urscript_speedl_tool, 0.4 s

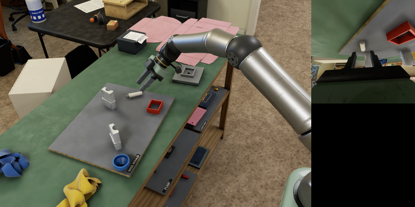R -96 714 960, -68 70 -22, 30 0 -95, 42. Camera 778, -3 65 76, 100 5 0

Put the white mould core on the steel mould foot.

speedl(in_tool([0.009, -0.001, 0.032, -0.02, -0.01, 0.02]), a=5)
rq_move(158)
